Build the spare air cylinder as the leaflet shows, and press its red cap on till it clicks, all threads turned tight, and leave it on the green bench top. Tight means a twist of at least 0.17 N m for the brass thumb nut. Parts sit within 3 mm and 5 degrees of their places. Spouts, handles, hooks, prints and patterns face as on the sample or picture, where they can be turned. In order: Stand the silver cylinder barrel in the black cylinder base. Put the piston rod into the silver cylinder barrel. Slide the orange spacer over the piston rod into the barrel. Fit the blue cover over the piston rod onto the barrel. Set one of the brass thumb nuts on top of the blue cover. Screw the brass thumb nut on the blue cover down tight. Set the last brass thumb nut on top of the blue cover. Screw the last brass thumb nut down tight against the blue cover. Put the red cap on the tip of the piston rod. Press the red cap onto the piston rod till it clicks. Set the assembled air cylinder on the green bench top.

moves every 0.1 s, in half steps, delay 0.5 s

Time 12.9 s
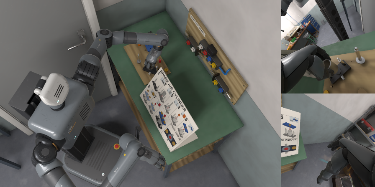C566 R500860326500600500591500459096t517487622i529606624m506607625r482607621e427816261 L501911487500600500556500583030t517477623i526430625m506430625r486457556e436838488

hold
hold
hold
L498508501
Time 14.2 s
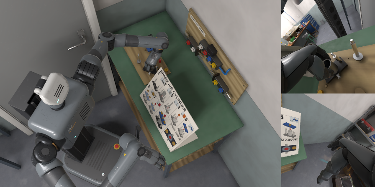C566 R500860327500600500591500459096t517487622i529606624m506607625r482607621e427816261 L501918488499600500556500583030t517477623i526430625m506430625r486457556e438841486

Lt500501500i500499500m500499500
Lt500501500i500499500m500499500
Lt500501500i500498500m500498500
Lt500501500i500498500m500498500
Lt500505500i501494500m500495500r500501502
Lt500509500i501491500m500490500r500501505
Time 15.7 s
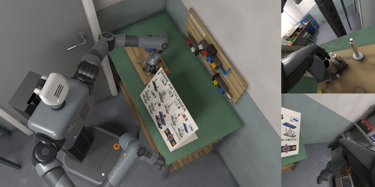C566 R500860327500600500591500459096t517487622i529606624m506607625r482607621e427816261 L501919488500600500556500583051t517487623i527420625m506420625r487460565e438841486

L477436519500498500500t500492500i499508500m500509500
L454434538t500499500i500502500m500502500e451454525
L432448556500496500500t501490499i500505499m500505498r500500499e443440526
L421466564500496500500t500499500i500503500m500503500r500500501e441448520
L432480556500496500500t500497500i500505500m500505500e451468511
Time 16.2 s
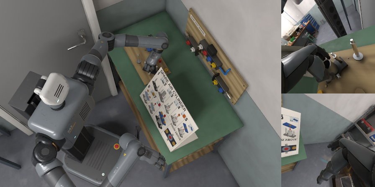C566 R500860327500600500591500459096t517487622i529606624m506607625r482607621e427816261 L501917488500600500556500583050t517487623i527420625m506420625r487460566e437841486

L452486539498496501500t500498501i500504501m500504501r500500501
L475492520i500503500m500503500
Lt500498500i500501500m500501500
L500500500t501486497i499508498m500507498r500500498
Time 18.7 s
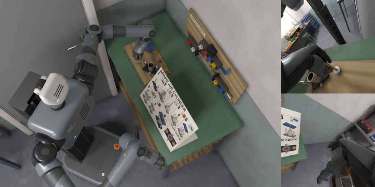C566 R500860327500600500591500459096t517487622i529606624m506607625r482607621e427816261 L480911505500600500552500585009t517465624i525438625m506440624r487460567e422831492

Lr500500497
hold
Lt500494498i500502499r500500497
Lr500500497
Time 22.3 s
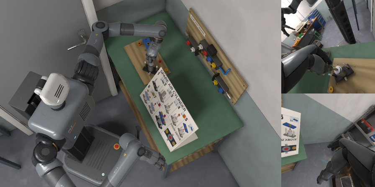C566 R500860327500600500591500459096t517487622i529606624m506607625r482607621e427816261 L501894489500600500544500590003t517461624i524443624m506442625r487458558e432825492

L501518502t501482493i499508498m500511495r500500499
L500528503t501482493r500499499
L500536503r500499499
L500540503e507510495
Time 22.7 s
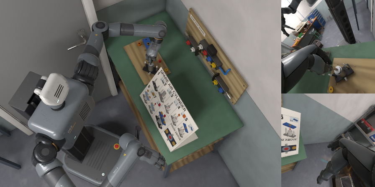C566 R500860327500600500591500459096t517487622i529606624m506607625r482607621e427816261 L500895489500600500544500590002t517461624i524443624m506442625r487458558e432825492

L500542503e507510495
L500540503
L498538501
L498532501
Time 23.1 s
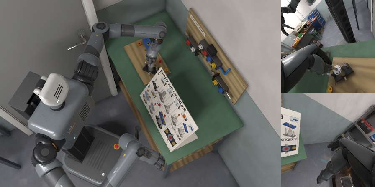C566 R500860326500600501591500459096t517487622i529606624m506607625r482607621e427816261 L501898489500600500544500590000t517460624i524445624m506442625r486457557e433827492

L498528501
L500520503
hold
hold
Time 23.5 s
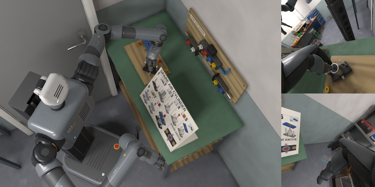C566 R500860326500600501591500459096t517487622i529606624m506607625r482607621e427816261 L501905489500600499544501590000t517460624i524445624m506442625r486457557e434829491

hold
L498508501
L498504501
L501504502
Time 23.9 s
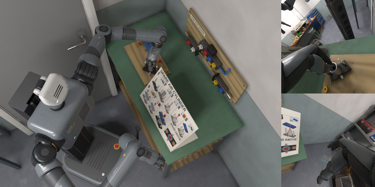C566 R500860326501600501591500459096t517487622i529606624m506607625r482607621e427816261 L501907489500600500544500590000t517460623i524445624m506442625r486457557e435831490

hold
L500504500
hold
Lt501487495i500505498m500509496r500500499
Lt500496499i500502500m500503499r500500499
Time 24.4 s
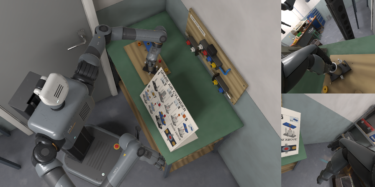C566 R500860326500600501591500459096t517487622i529606624m506607625r482607621e427816261 L501907489500600500544500590000t517460623i524445624m506441625r486457557e435831491

Lt500501500i500499500m500499500r500500501
Lt500501500i500499500r500500501
Lt500501500i500498500m500498500
Lt500502500i500497500m500498500
Lt500507500i501494500m500495500r500501501
Lt500513499i501487499m500489499r500501504
Lt500510500i501488500m500491500r500501505
Li501494500m500497500r500501505
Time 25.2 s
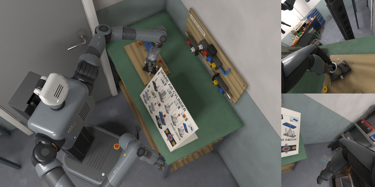C566 R500860326500600501591500459096t517487622i529606624m506607625r482607621e427816261 L501907489500600500544500590004t517462624i524444624m506440625r486457557e435831491

Lm500502500r500501505
Lr500501504
hold
Li500501500
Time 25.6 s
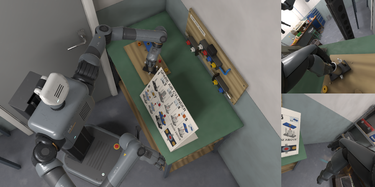C566 R500860327500600500591500459096t517487622i529606624m506607625r482607621e427816261 L501908489500600500544500590016t517468624i525437624m506434625r487458559e435831490

hold
L500496500
L500474500
L500448500
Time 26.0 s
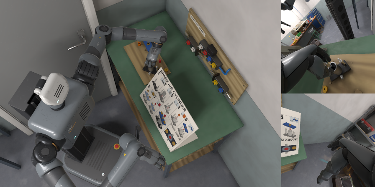C566 R500860327500600500591500459096t517487622i529606624m506607625r482607621e427816261 L501908489500600500544500590027t517474624i526431624m506431625r487459565e435831490

L499422498500496500500
L497410502500490500500t500503500i500497501m500497500e477460512
L493442515500466500500t500506500i501494501m500495500e464478508
L488484528498440501500m500495500e449500505
L485512538498426501500i500497500e440510501
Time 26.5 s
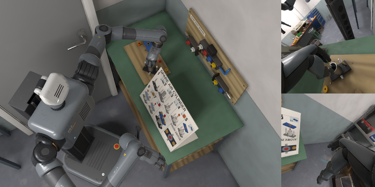C566 R500860327500600500591500459096t517487622i529606624m506607625r482607621e427816261 L501905489500600500544500590026t517474624i525432624m506432625r487460566e434830491

L486520539500422500500e434514498
L485522538499422498500e427524491
L484522536499424498500e427536484
L484522536500424500500e430552474
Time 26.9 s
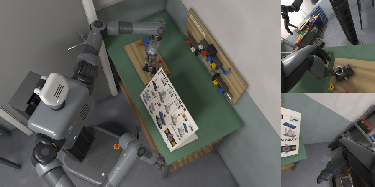C566 R500860326500600501591500459096t517487622i529606624m506607625r482607621e427816261 L500890490500600501533499594031t517477624i526429625m506429625r487460566e429823493

L486522535500424500500e431552468
L486522535500424500500e436554462
L483522534500424500500e441556456
L484522533502424499500e447552454
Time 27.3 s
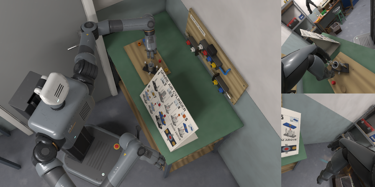C566 R500860327500600500591500459096t517487622i529606624m506607625r482607621e427816261 L497893498500600500476500597037t517480624i526426625m506426625r487460566e415827493

L484524533502424499500
L486522535500424500500
L486522535500424500500
L486524532500424500500
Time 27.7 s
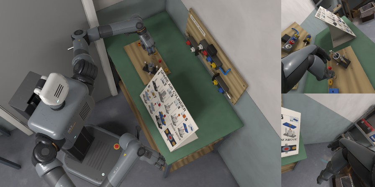C566 R500860327500600500591500459096t517487622i529606624m506607625r482607621e427816261 L494898506500600500427500568037t517480624i526426625m506426625r487459566e401838486

L486524532502424499500e487550455
L486524532502424499500e503562449
L486526532500424500500e517566448
L486526532501424502500
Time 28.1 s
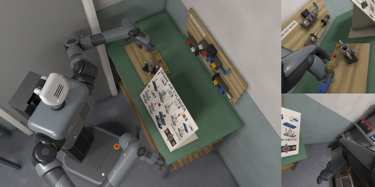C566 R500860327500600500591500459096t517487622i529606624m506607625r482607621e427816261 L491903513500600500401500517037t517480624i526426625m506426625r487459566e390846478

L486526532501424502500
L487526534501424502500
L487526534500424503500
L487526534500422503500
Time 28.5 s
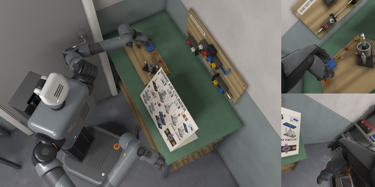C566 R500860327500600500591500459096t517487622i529606624m506607625r482607621e427816261 L488908521501600500408500460037t517480624i526426625m506426625r487459566e387855469

L487524534501422502500
L487524534501424502500
L488522531501430502500e571510503
L491516526500444503500e559502510
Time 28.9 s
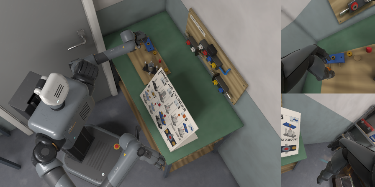C566 R500860327500600500591500459096t517487622i529606624m506607625r482607621e427816261 L486913528501600500445500417037t517480624i526426625m506426625r487459566e395868459

L494510519500460503500e546498509
L497506510501478502500
hold
hold
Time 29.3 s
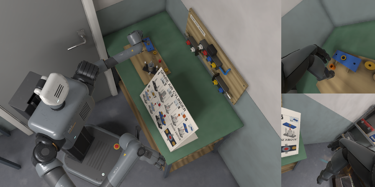C566 R500860327500600500591500459096t517487622i529606624m506607625r482607621e427816261 L483918536501600500499500400037t517480624i526426625m506426625r487459566e411875455

L500498500500500500500
hold
hold
hold
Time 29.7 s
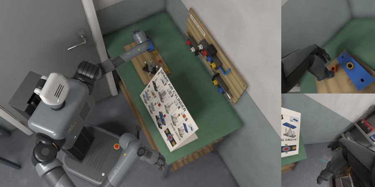C566 R500860327500600500591500459096t517487622i529606624m506607625r482607621e427816261 L481921540500600500531500405037t517480624i526426625m506426625r487459566e420875456

L503514493
L506530488
L505534489
L502528496t500495500i500504500m500503500
L500518500t500490500i499510500m500508500
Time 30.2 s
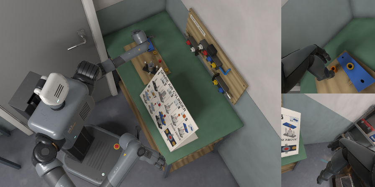C566 R500860327500600500591500459096t517487622i529606624m506607625r482607621e427816261 L481921540500600500531500405037t517480624i526426625m506426625r487459566e421875456

Lt500487500i499513500m500512500
Lt500495500i499507500m500510500
L499500498t500495500i500505500
Lt500497499i500503499m500500499
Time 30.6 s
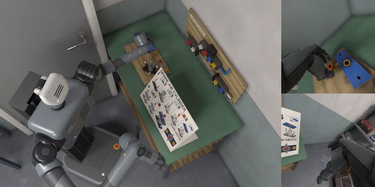C566 R500860327500600500591500459096t517487622i529606624m506607625r482607621e427816261 L482925538500600500531500405037t517480624i526426625m506426625r487459566e421876455

Lt501492498i500505499m500500499r500500498
Lt501491497i500505498m500501498r500500497
Lt501492498i500506498m500503499
Lt500495499r500500497
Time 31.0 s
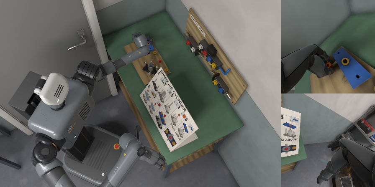C566 R500860327500600500591500459096t517487622i529606624m506607625r482607621e427816261 L482928538500600500531500405017t517470624i525437625m506437625r487459566e422876455

Lr500500497
Li500505499m500502500
Lt501493498r500499498
L500496500
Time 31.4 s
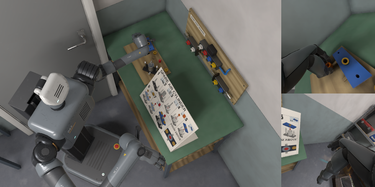C566 R500860327500600500591500459096t517487622i529606624m506607625r482607621e427816261 L482928538500600500531500405015t517469624i525438625m506437624r487459565e421876455

L500480497500502500500
L505462489500508500500
L513452471500524500500
L520448449500542500500
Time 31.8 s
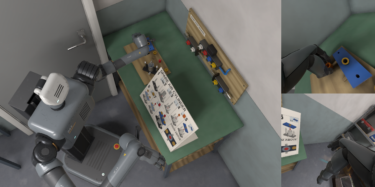C566 R500860327500600500591500459096t517487622i529606624m506607625r482607621e427816261 L482928538500600500531500405015t516470624i525439625m506438624r487459561e421876455

L529446427500560500500e437498488
L534444414498570501500t502493498i500506498m500503499r500500499
L538444409498574501500t502492498r500499498
L540444408500576500500r500499498
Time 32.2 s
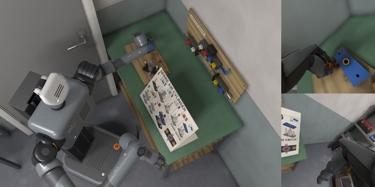C566 R500860327500600500591500459096t517487622i529606624m506607625r482607621e427816261 L483924537500600500528500404015t516469623i525438625m506438625r487458560e420876454

L540444408499576498500t501491498r500499498
L537444407497576500500e457472526
L536446410498574501500r500500499e467468536
L535450416498568501500
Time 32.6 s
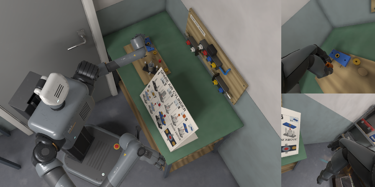C566 R500860327500600500591500459096t517487622i529606624m506607625r482607621e427816261 L488912523500600501488501401014t516469623i525438625m506438625r487458560e408876452

L528468433497554500500
L519488454497536500500
L511496477499518498500
hold
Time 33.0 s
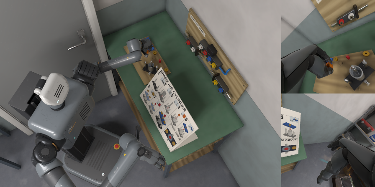C566 R500860327500600500591500459096t517487622i529606624m506607625r482607621e427816261 L496900503500600501437501422014t517469624i525439625m506438624r486457557e397872454

hold
L498500501498500501500
hold
hold
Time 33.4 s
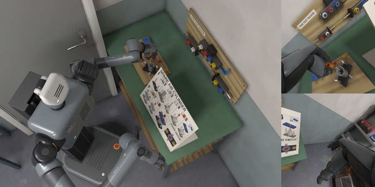C566 R500860327500600500591500459096t517487622i529606624m506607625r482607621e427816261 L502893489500600500412500453014t517469624i525439625m506438624r486457557e395867459

hold
L499512496
L498522494
L498524497
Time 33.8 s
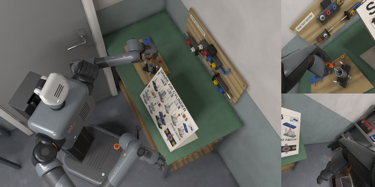C566 R500860327500600500591500459096t517487622i529606624m506607625r482607621e427816261 L502892488500600500410500456014t517469624i525439625m506438624r486457557e394867460

L499520498
L499518498
L500516500
L498516501
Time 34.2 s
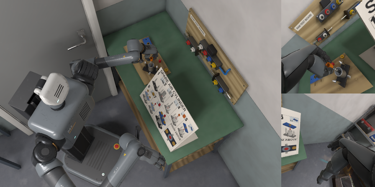C566 R500860327500600500591500459096t517487622i529606624m506607625r482607621e427816261 L502894487500600500410500456014t517469624i525439625m506438624r486457557e394867459

L500516500
L500510500
hold
hold
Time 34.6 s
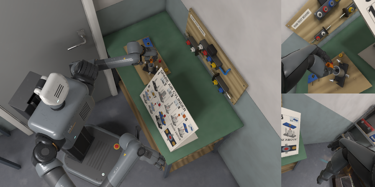C566 R500860327500600500591500459096t517487622i529606624m506607625r482607621e427816261 L502899487500600500410500456014t517469624i525439625m506438624r486457557e394868458

hold
L500516500
L498534501
L497542500
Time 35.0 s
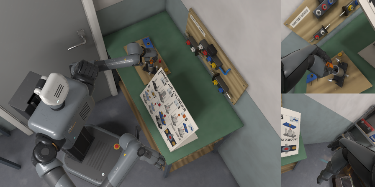C566 R500860327500600500591500459096t517487622i529606624m506607625r482607621e427816261 L502901487500600500410500456014t517469624i525439625m506438624r486457557e393869457

L497538500
L498524501
hold
hold
hold
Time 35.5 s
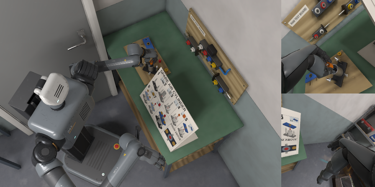C566 R500860327500600500591500459096t517487622i529606624m506607625r482607621e427816261 L502905487500600500410500456014t517469624i525438625m506438624r486457557e393869455

Lt501496499i500503499m500501499
Lt500499500i500501500m500501500
Lt500501500i500499500m500499500
Lt500502500i500498500m500498500
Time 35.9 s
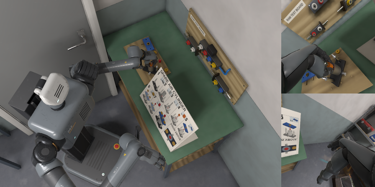C566 R500860327500600500591500459096t517487622i529606624m506607625r482607621e427816261 L501910487500600500410500456014t517469624i525438625m506438624r486457557e393870454

Lt500502500i500498500m500497500
Lt500503500i500497500m500497500
Lt500507500i501492500m500492500r500501504
Lr500502506
Lr500502507
